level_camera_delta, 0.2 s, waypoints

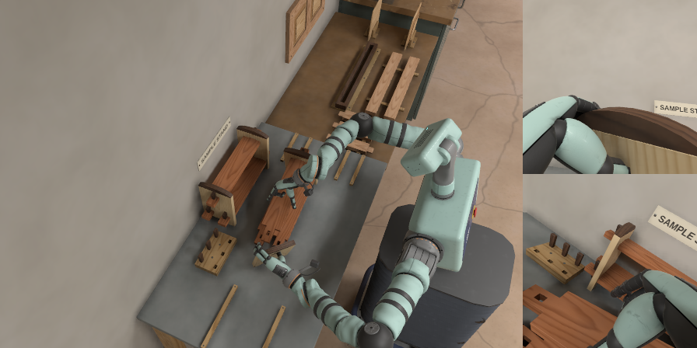R 32 1386 922, -13 95 -29, -94 -2 35, 59, tips 13 -10 103, 13 86 105, 5 36 62. L -18 1379 740, -32 31 90, 82 57 10, 46, tips 19 -13 104, 19 -72 105, 4 -72 105. Base. Camera 2363, -2 80 60, 100 3 0

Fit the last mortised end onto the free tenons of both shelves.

R504495496508487505501t499501500i500503498m500500500 L498505500500499498504t493507501i499504501m499504500 B500500500
